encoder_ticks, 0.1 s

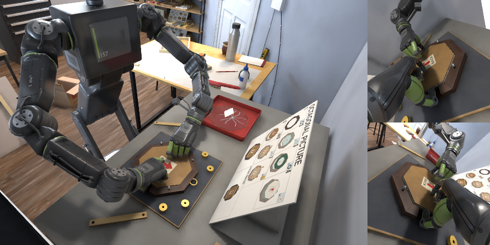R joints 58 35 -61 54 117 -79 -92, 530 -182 21, -3 26 -96, -10 96 27, 25, tips 17 19 106, 16 75 107, 7 44 74, -10 40 66, -21 39 59. L joints 53 18 -64 76 85 -49 -43, 510 -57 21, 4 -24 -97, -17 95 -24, 27, tips 17 -18 106, 16 -76 108, 6 -44 74, -10 -40 66, -22 -39 60. Torso joints 462. Base. Camera 879 -453 632, -50 59 -64, 74 67 4
2707,2443,1351,2660,3379,1153,1005,25,17,19,106,16,75,107,7,44,74,-10,40,66,-21,39,59,2647,2258,1318,2910,3016,1487,1559,27,17,-18,106,16,-76,108,6,-44,74,-10,-40,66,-22,-39,60,462,0,0,2048

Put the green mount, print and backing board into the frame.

2704,2441,1351,2662,3379,1156,1005,23,17,21,105,16,76,107,7,44,74,-10,40,66,-21,40,59,2646,2255,1318,2908,3015,1489,1559,26,17,-20,105,16,-76,108,6,-44,74,-10,-40,66,-21,-39,59,462,0,0,2048
